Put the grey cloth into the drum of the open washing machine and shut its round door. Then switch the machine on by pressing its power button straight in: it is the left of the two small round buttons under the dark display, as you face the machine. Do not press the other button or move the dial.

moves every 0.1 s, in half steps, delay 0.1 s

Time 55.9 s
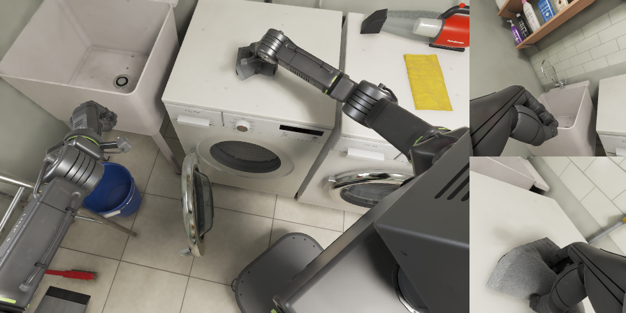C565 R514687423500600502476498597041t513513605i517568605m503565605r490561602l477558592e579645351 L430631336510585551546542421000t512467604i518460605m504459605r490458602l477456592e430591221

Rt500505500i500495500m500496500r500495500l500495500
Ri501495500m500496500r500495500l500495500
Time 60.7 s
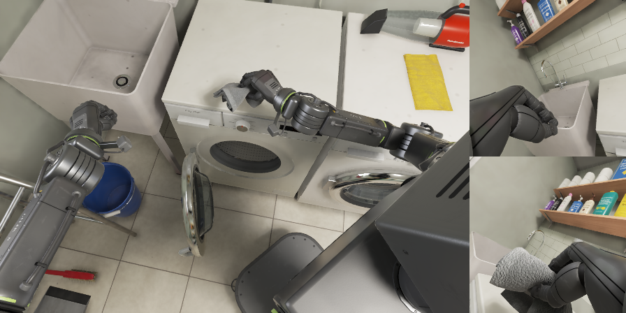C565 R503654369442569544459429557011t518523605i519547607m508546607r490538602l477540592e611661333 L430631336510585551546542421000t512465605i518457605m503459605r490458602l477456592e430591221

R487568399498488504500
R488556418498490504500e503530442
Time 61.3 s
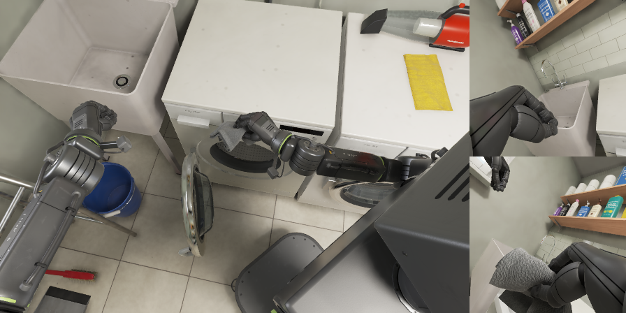C565 R500668350437567539457428555011t518523605i519547607m508546607r490538602l477540592e612671315 L430631336510585551546542421000t512465605i518457605m503459605r490458602l477456592e430591221

hold
R502498499
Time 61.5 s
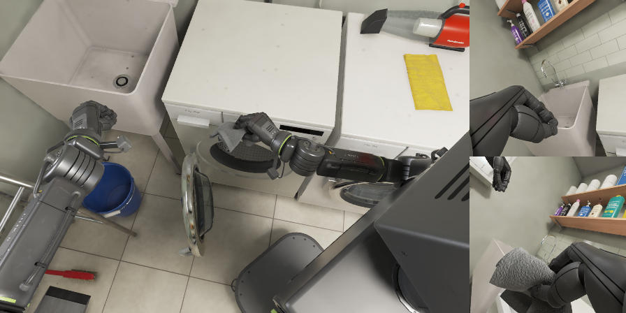C565 R500668349437568538457428555011t518523605i519547607m508546607r490538602l477540592e612671315 L430631336510585551546542421000t512465605i518457605m503459605r490458602l477456592e430591221

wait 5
R502502499 L502500499
R502506499e499508498 L502506499e501502504
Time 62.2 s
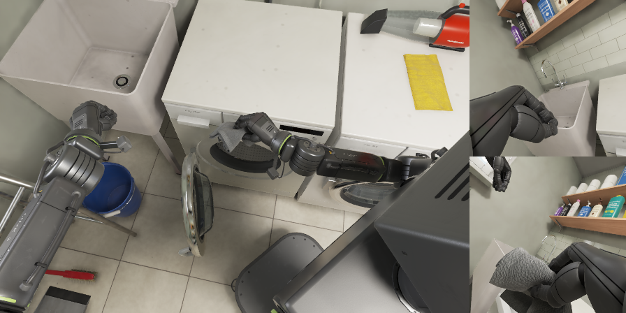C565 R500668349437568538456428555011t518523605i519547607m508546607r490538602l477540592e612671316 L430631336510585551546542421000t512465605i518457605m503459605r490458602l477456592e430591221

R502514499e500516500 L502514499e501510504
R502522499e500524500 L504522499e500520503
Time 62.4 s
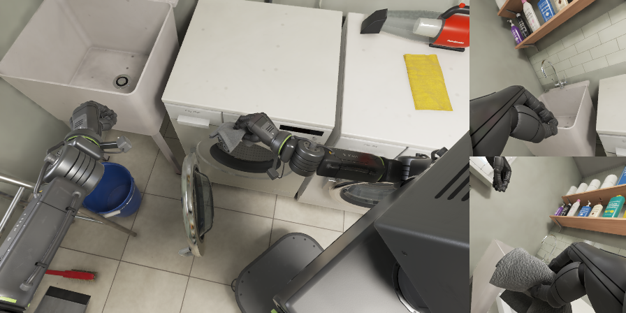C565 R500668349437568538456428555011t518523605i519547607m508546607r490538602l477540592e612671315 L430632336510585551546542421000t512465605i518457605m503459605r490458602l477456592e430591221

R503530500e500532500 L504530499e500530503
R503538500e500540500 L503538498e500538503
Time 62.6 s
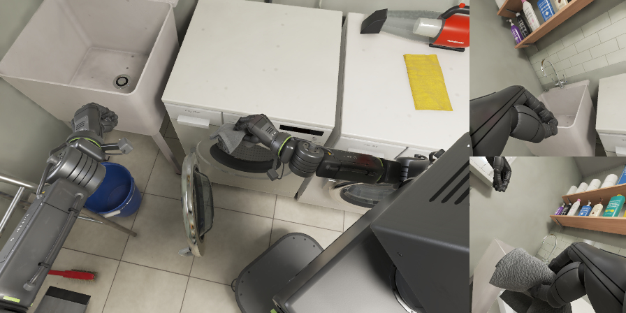C565 R500670349437568538456428555011t518523605i519547607m508546607r490538602l477540592e612673315 L430634336510585551546542421000t512465605i518457605m503459605r490458602l477456592e430593221

R502544499e500546500 L502544499e500546503
R502550499e499550498 L502550499e500552503
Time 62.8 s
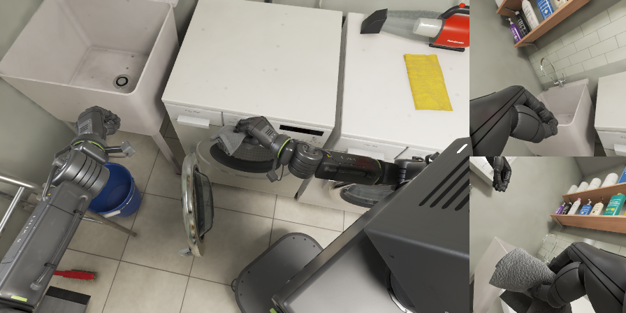C565 R500674350437568538456428555011t518523605i519547607m508546607r490538602l477540592e612676315 L430637336510585551546542421000t512465605i518457605m503459605r490458602l477456592e430596222

R502556499e501552494 L502558499e500556503
R502558499e500552493 L502560499e500558503
